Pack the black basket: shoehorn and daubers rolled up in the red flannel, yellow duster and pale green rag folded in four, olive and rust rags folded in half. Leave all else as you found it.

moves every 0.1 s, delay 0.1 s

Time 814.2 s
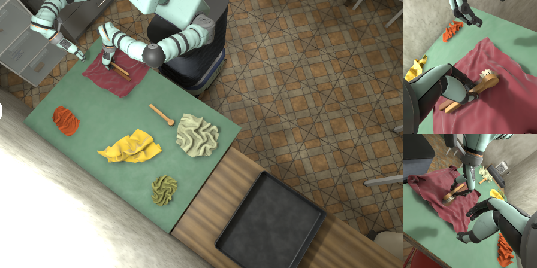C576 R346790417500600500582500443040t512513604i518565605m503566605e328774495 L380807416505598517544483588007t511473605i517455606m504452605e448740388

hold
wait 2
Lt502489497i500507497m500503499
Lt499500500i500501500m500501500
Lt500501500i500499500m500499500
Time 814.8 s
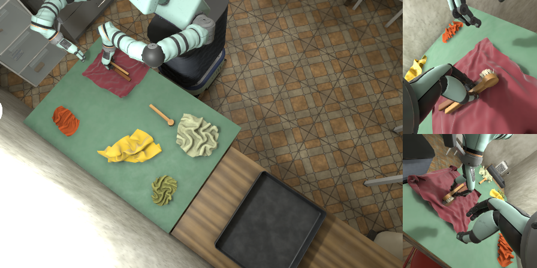C576 R346790417500600500582500443040t512513604i518565605m503566605e328774495 L380807416505598517544483588008t511474605i517455606m504452605e448740388

Lt500501500i500498500m500498500
Lt501501500i500498500m500497500
Lt501502500i500497500m500497500
Lt501507499i500488499m500492500
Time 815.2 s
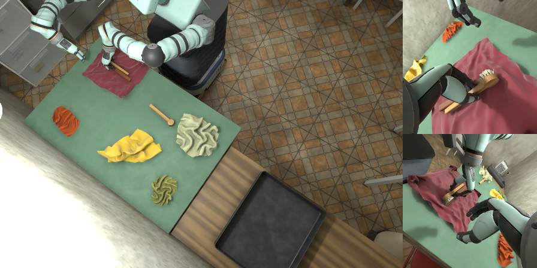C576 R346790417500600500582500443040t512513604i518565605m503566605e328774495 L380807416505598517544483588012t511476605i517452606m504450605e448740388

Lt501507499i500488499m500491500
Lt501504499
Lt501501500
Lt501499500
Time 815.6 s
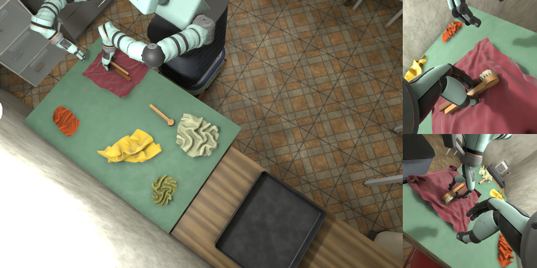C576 R346790417500600500582500443040t512513604i518565605m503566605e328774495 L380807416505598517544483588029t512482604i517441605m504441605e448740388

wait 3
Li501500500
hold
L501496500
L501492500
L502489500
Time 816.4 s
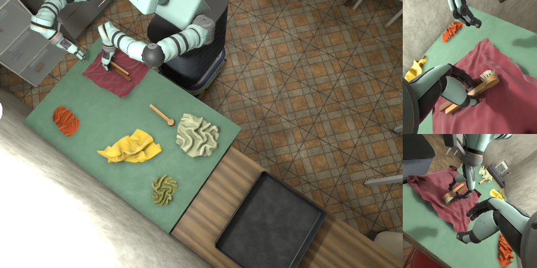C576 R346790417500600500582500443040t512513604i518565605m503566605e328774495 L380806416505598517544483588028t513481604i518440605m504440605e449739388

L502486500
L501485501
L501485501
L502488500
